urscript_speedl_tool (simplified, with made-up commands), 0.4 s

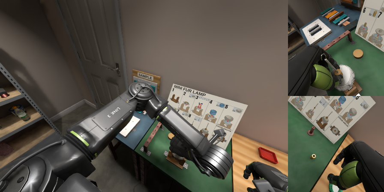R 375 467 100, -1 100 0, 40 1 92, 14, tips 15 26 124, 15 67 126, 6 44 74, -10 40 66, -21 39 59. L 175 496 238, 20 96 19, 68 0 -73, 4, tips 15 -33 124, 16 -60 125, 6 -44 69, -10 -40 61, -21 -39 55. Base. Camera 633, 0 61 80, 100 0 0

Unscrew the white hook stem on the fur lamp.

right: speedl(in_tool([0.000, 0.000, 0.000, 0.00, 0.00, 0.00]), a=5)
right: rq_move(216)
right: set_thumb([0.000, 0.000, 0.000])
right: set_index([0.000, 0.000, 0.000])
right: set_middle([0.000, 0.000, 0.000])
right: set_ring([0.000, 0.000, 0.000])
right: set_little([0.000, 0.000, 0.000])
left: speedl(in_tool([-0.001, 0.004, 0.000, 0.41, -0.01, -1.48]), a=5)
left: rq_move(254)
left: set_thumb([0.000, 0.000, 0.000])
left: set_index([0.000, 0.000, 0.000])
left: set_middle([0.000, 0.000, -0.011])
left: set_ring([0.001, -0.002, -0.010])
left: set_little([-0.002, -0.003, -0.005])
set_base([0.000, 0.000, 0.000])
